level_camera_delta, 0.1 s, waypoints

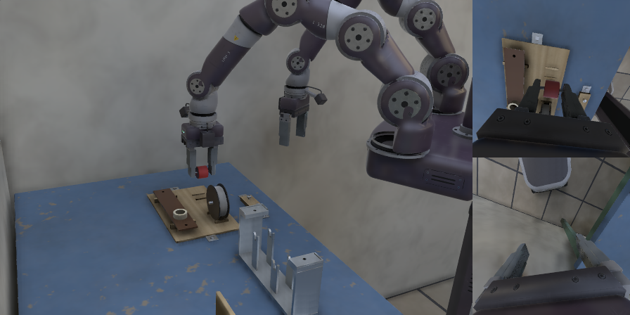R 179 444 1309, 0 100 0, -56 0 -83, 94. L -75 467 1093, -2 100 0, 92 2 39, 43. Base. Camera 550, 1 37 93, 100 -3 0

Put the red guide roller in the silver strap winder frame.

R500500500500500500500 L514461471500500499490 B500500500
